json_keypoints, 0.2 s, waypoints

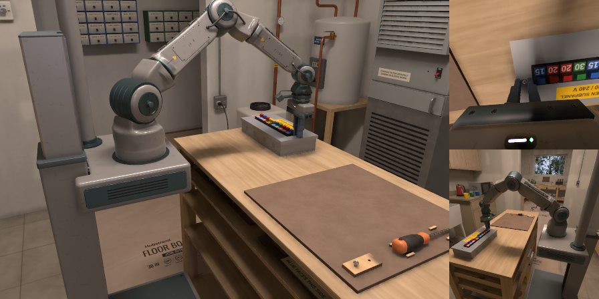R 655 39 81, 0 1 -100, 5 100 1, 14. Base. Camera -120 -970 521, 39 84 -38, 91 -42 0
{"arm": {"points": [654.4, 37.8, 201.2, 653.8, 21.7, 81.1, 655.6, 55.9, 81.4]}, "base": [0.0, 0.0, 0.000]}

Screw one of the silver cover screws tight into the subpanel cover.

{"arm": {"points": [644.7, 20.3, 222.1, 645.0, 0.3, 101.9, 646.8, 42.5, 102.3]}, "base": [0.1, 0.0, 0.000]}
